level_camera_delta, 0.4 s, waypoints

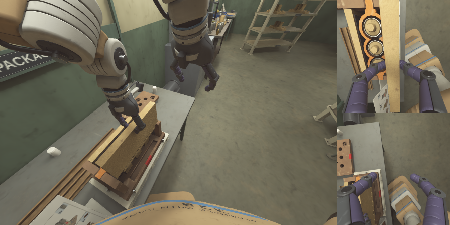R 76 186 291, 25 90 35, 81 -1 -58, 69, tips 0 -43 146, 0 42 147. L -124 323 223, 0 100 0, 90 0 -44, 21, tips 0 16 146, 0 -21 147. Base. Camera 687, 0 74 68, 100 0 0

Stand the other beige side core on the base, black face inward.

R500500500499499501501t500500500i500499500 L501504502500500500485t500473485i500542475 B501500500
